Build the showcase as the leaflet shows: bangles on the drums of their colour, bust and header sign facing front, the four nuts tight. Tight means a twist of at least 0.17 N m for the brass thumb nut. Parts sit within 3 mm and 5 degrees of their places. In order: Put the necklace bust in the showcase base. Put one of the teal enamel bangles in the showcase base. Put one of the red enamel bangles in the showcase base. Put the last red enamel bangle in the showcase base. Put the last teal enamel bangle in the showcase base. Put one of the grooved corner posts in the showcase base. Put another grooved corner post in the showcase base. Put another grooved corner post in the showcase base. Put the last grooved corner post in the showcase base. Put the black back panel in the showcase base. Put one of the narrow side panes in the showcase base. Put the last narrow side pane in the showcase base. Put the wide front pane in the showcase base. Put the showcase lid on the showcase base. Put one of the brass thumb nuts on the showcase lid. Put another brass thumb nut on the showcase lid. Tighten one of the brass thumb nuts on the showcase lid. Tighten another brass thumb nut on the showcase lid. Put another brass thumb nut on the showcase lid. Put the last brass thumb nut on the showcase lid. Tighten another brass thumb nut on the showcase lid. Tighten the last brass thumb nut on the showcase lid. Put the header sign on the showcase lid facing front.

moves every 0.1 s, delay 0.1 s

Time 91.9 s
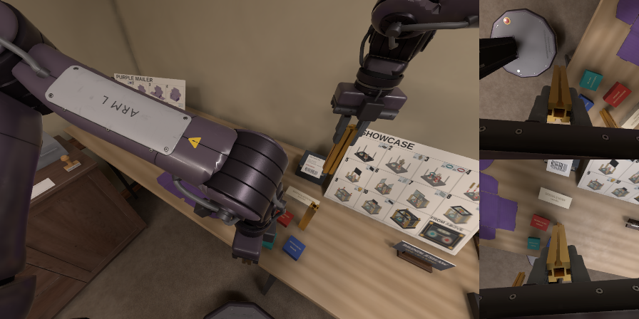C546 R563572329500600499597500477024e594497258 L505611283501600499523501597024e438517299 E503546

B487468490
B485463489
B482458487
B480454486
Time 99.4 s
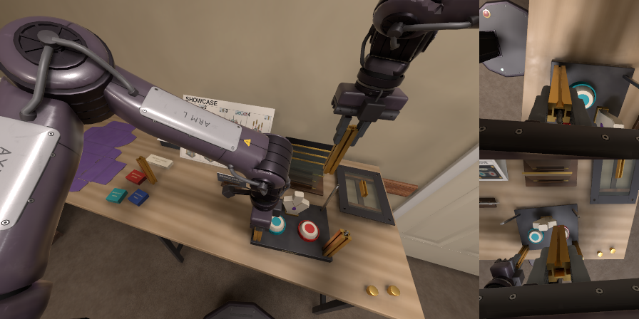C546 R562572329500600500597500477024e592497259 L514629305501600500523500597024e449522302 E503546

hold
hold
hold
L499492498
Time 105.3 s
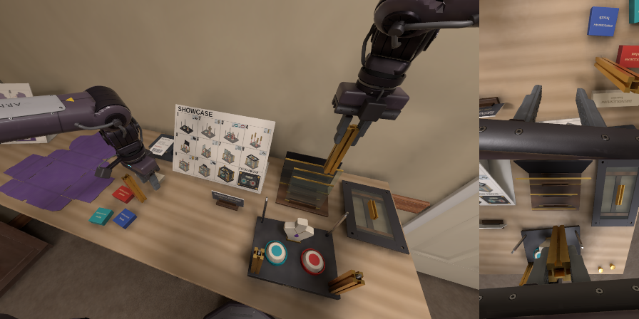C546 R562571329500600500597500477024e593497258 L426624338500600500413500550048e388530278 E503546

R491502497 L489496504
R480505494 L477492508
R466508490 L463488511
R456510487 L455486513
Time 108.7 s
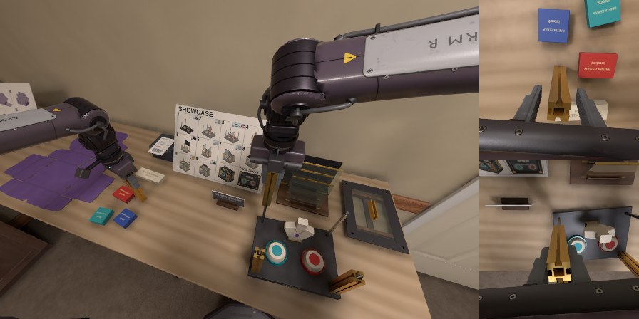C546 R520597319500600500597500478024e581504277 L401635346500600500413500550048e384540278 E503546

R501542499
R501543499e493518518
R501541499e492517516
R500536499
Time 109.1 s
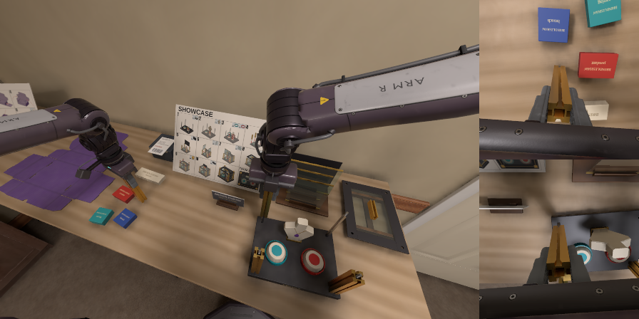C546 R520616318500600500597500478024e580512284 L401635346500600500413500550024e384540278 E503546

R501527499
R502518499
R501511499
R501507499
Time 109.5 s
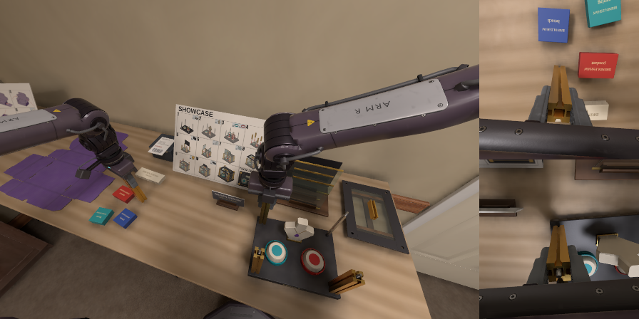C546 R520628318500600500597500478024e578518289 L401635346500600500413500550024e384540278 E503546

R501503499
hold
hold
R501500499500500500514
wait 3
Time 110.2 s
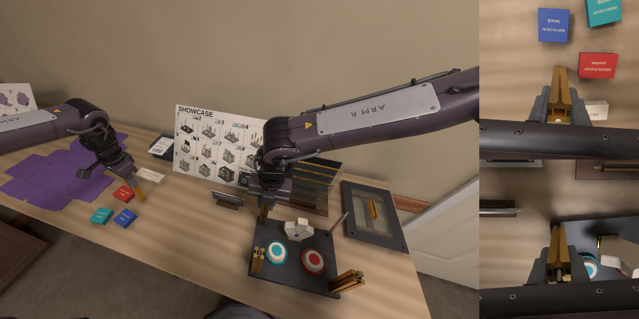C546 R520629319500600500597500478024e578519290 L401635347500600500413500550024e384540278 E503546

hold
hold
R501493499 L502492498500502500500
R501480499 L504480498500504500500
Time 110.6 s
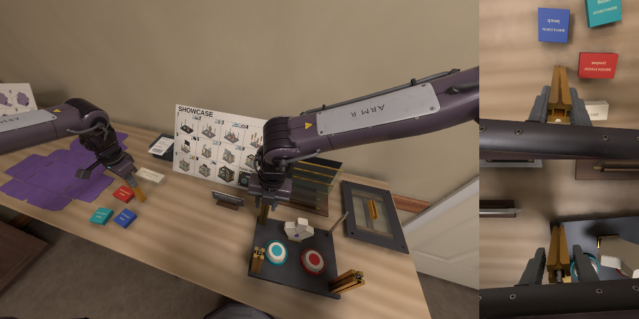C546 R520629319500600500597500478038e578519290 L401635346500600500413500550024e384540278 E503546

R502464499501501500500 L514468496500509500500
R503449500501502500500e505476481 L530460494500515500500
R508443504500506500500e505474479 L544460492500520500500
R515443511499512500500e506479480 L554467490500522500500
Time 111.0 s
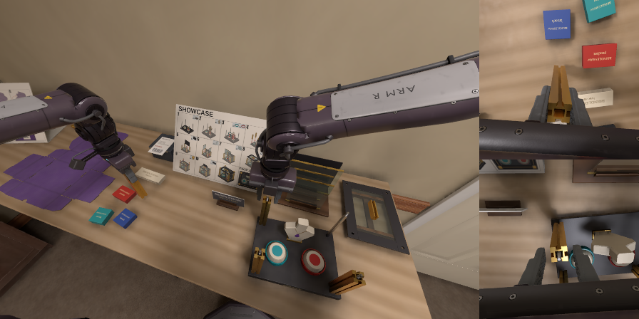C546 R521614319500600501597500476038e581512284 L408623345500600500421500562024e385536276 E503546

R519455516499516500486e505487486 L560473490500523500500
R519473517500517500500e502495493 L562476491500524500500e525475515
R516488515500515500500e500499499 L562478491500524500500e529472516
R512496510500511500500 L561478489500524500500e531477516
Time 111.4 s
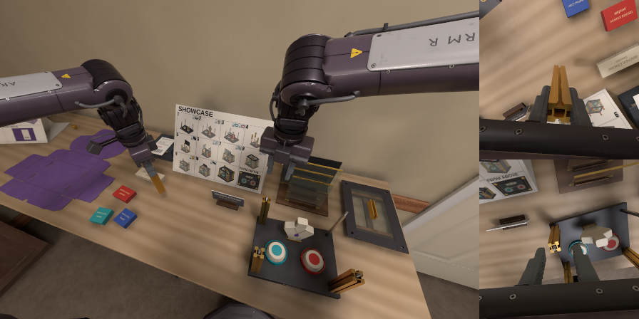C546 R528595326500600500588500453027e584505277 L436610341500600500451500587024e395523283 E503546

R511499507500509499500 L560478489500523499500e534475514
R513500509500511499500 L557479489500522499500e536475512
R519502517500518500500 L549482491500519500500e532483511
R528506525500525500500 L537486494500514500500e525491509
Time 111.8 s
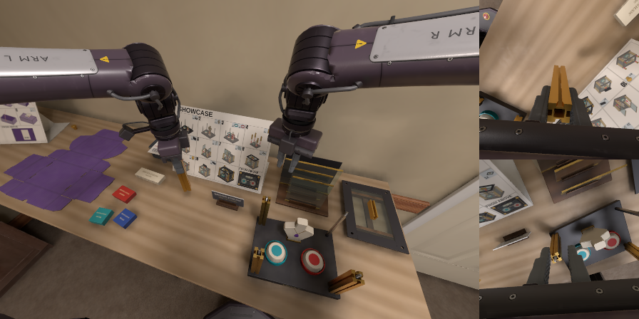C546 R532594330501600500581499441024e584506277 L458602337500600500480500598024e405515286 E503546

R536511533500532500500 L525491497500509499500e517494506
R540516538500537500500 L514494497500505499500
R542520540499540499500 L507496498500503500500
R542523539499540499500 L502498498
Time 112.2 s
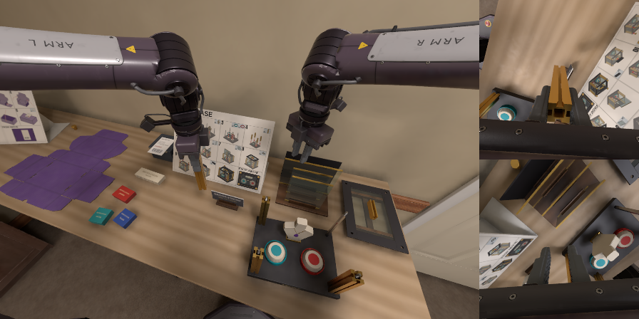C546 R547599344500600499545499411024e585512282 L470598335500600500496500600024e413512288 E503546

R539524537500537499500
R535523533501533499500
R529520526501527500500
R520516518500520500500
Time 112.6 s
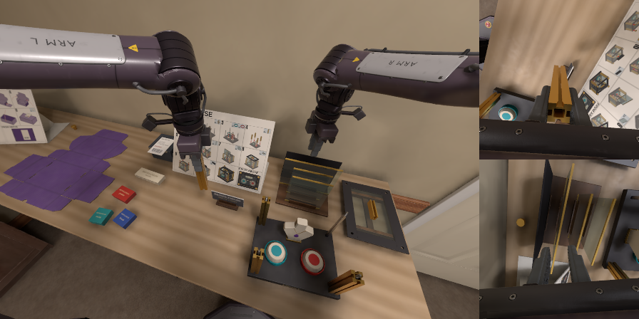C546 R565610361500600497490497401024e583524290 L471598335500600500497500600024e413512288 E503546

R512512511500512500500
R505508505501506500500
R502505501
hold
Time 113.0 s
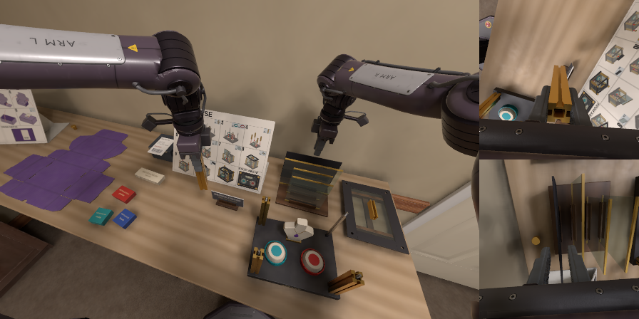C546 R571616367499600497469497405024e580531294 L471598335500600500497500600024e413512288 E503546

hold
hold
hold
hold
R498499497 L498500499
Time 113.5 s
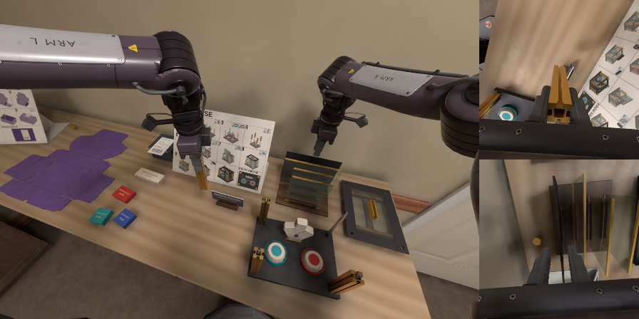C546 R571616368499600498469497405024e580531294 L471598335500600500497500600024e413512288 E503546

hold
L499499498
hold
hold
R499510497
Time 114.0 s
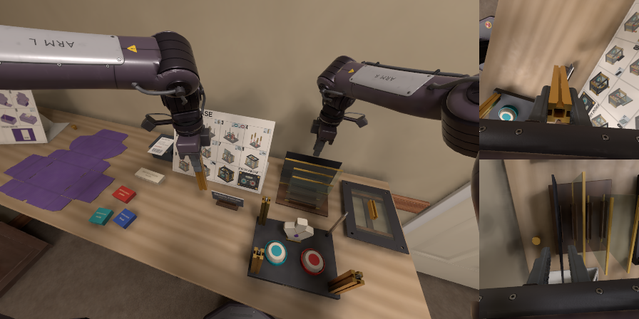C546 R571616367499600498469497405024e580531294 L470598335500600500497500600024e413512288 E503546

R499520496499501500500
R499524497
R499523498
R500516498
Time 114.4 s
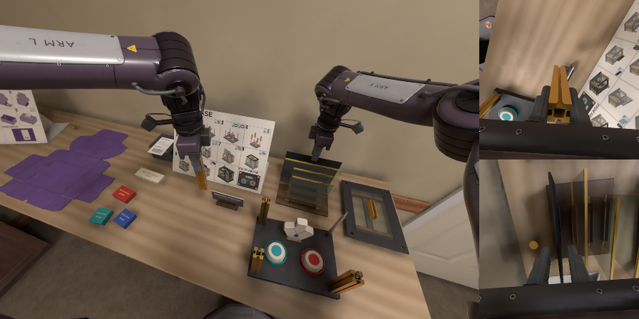C546 R571623367499600497468496405024e580535296 L470598335500600500497500600024e413512288 E503546

R500509498
hold
hold
hold
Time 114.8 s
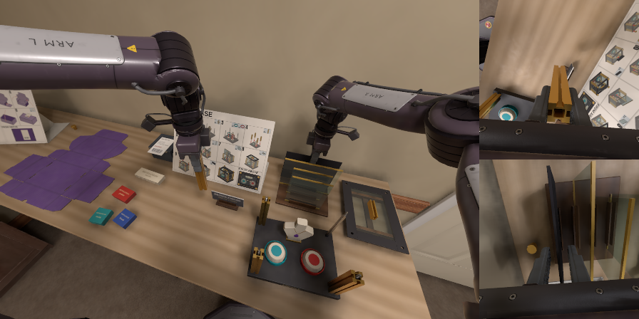C546 R571629367499600497468496405024e581538296 L470598335500600500497500600024e413512288 E503546

R500499498500500500476
R500500498
hold
hold
hold
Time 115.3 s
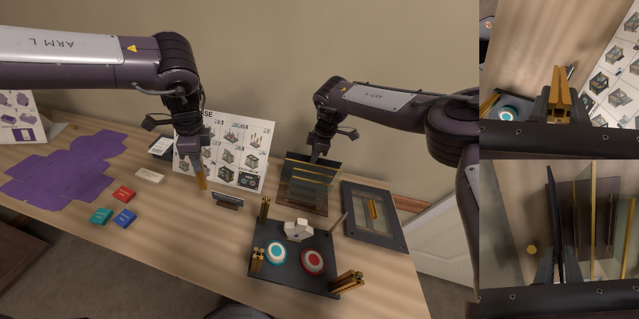C546 R571629367499600497468496405005e581538296 L470598335500600500497500600024e413512288 E503546

hold
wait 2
R500487498
R500474498e492486499
R499458498
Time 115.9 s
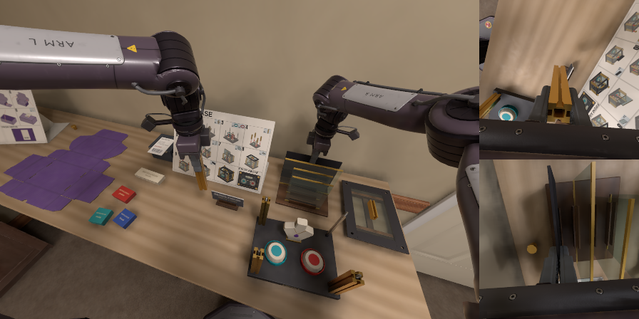C546 R571627367499600497468496405002e581537296 L470598335500600500497500600024e413512288 E503546

R499447497
R499441496
R500440494500499499500
R501441488501497499500e486467488
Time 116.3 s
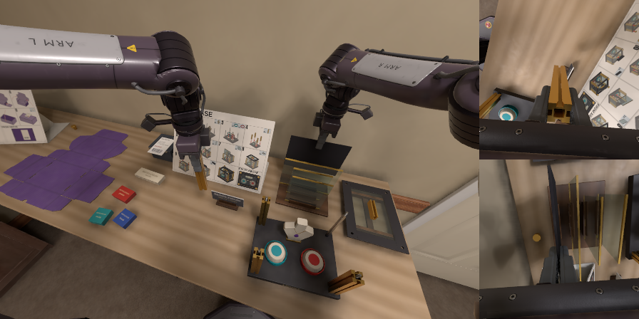C546 R571606367499600497468497405002e578526293 L470598335500600500497500600024e413512288 E503546

R503445479500494500500e493461479
R506456467500492500500e508464473
R507469460500490500500e521474470
R507482464500491500500e522484474
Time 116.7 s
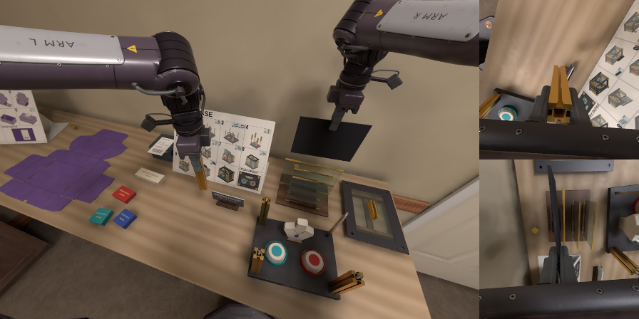C546 R572583359500600498476498403002e578509283 L470598335500600500497500600024e413512288 E503546

R505492473500493500500e516491482
R503499482500495500500e511496489
R502500486500496500500
R505501480500494500500
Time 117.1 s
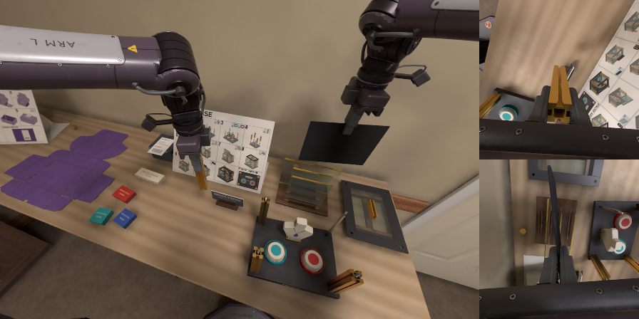C546 R574578347500600498487498401002e587503273 L470598335500600500497500600024e413512289 E503546

R510505471500492500500
R521514465500488500500
R531523464501486500500
R538532471501486501500
